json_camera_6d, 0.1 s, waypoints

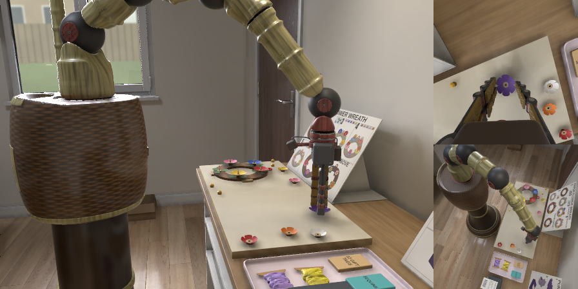R 286 163 988, 3 97 23, -19 23 -95, 47. Base. Camera 445, -2 -97 -22
{"arm": {"position": [0.286, 0.163, 0.988], "rotation": [0.981, 0.018, -0.192, -0.191, 0.228, -0.955], "gripper": 0.047}, "base": [0.000, 0.000, 0.000]}

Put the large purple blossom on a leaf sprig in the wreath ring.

{"arm": {"position": [0.275, 0.132, 0.991], "rotation": [0.981, 0.017, -0.192, -0.191, 0.227, -0.955], "gripper": 0.046}, "base": [0.000, 0.000, 0.000]}
